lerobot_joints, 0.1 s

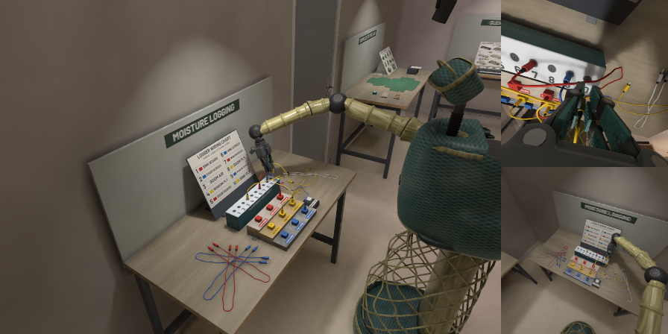R joints 104 15 52 57 138 88 40, 890 -88 170, -38 10 -92, -20 -98 -2, 11. Torso joints 728. Base. Camera 300 1427 1166, 36 -77 -52, -91 -40 -5
{"j1.pos": 104.4, "j2.pos": 14.7, "j3.pos": 52.0, "j4.pos": 56.8, "j5.pos": 138.3, "j6.pos": 87.6, "j7.pos": 40.1, "grip.pos": 10, "t1.pos": 727.8, "forward.pos": 0.0, "left.pos": 0.0, "turn_left.pos": 0.0}

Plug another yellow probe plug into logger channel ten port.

{"j1.pos": 104.2, "j2.pos": 14.3, "j3.pos": 51.9, "j4.pos": 56.1, "j5.pos": 138.2, "j6.pos": 87.9, "j7.pos": 40.0, "grip.pos": 0, "t1.pos": 727.7, "forward.pos": 0.0, "left.pos": 0.0, "turn_left.pos": 0.0}
